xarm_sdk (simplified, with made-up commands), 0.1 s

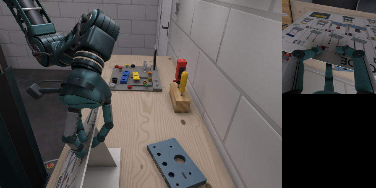R 421 -432 248, 2 -22 -98, 34 92 -20, 29, tips 0 -32 153, 28 16 152, -5 3 149. Base. Camera 514 -732 547, 4 86 -51, 100 -2 4
arm.set_servo_cartesian([420.8, -432.0, 248.2, -168.6, 5.2, 160.8])
arm.set_gripper_position(170)
arm.move_thumb(0.0, -31.7, 152.8)
arm.move_index(27.9, 16.1, 152.3)
arm.move_middle(-4.6, 2.6, 148.9)
base.move(0.0, 0.0, 0.0)

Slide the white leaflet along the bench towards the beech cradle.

arm.set_servo_cartesian([414.5, -478.3, 249.0, -168.5, 5.6, 161.0])
arm.set_gripper_position(184)
arm.move_thumb(0.0, -31.2, 152.7)
arm.move_index(27.3, 15.6, 152.3)
arm.move_middle(10.4, -5.4, 136.9)
base.move(0.1, 0.0, 0.0)
